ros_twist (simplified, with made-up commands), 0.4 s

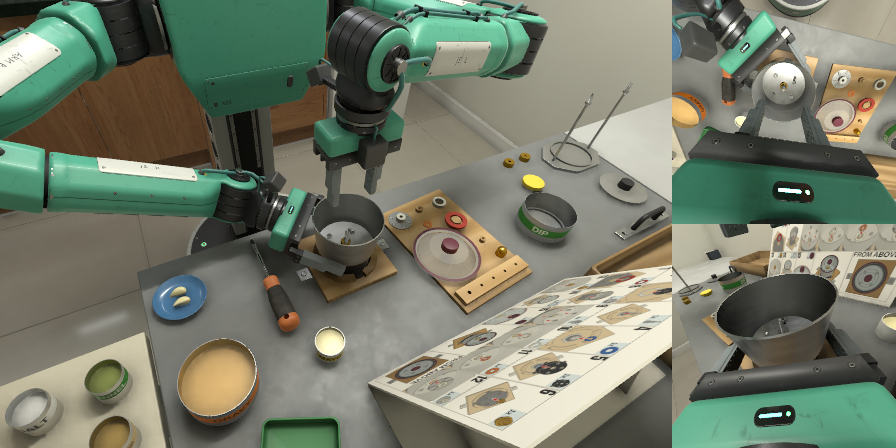R 557 0 51, 63 73 -25, 76 -65 0, 110. L 558 1 172, 0 0 -100, -1 100 0, 54. Base. Camera 906 -230 550, -58 35 -74, 46 89 6

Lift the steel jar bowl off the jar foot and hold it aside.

right_twist: {linear: {x: 0.000, y: 0.000, z: 0.000}, angular: {x: 0.00, y: 0.00, z: 0.00}}
right_gripper: {position: 0.099}
left_twist: {linear: {x: 0.000, y: 0.000, z: 0.000}, angular: {x: 0.00, y: 0.00, z: 0.00}}
left_gripper: {position: 0.054}
cmd_vel: {linear: {x: 0.000, y: 0.000}, angular: {z: 0.000}}
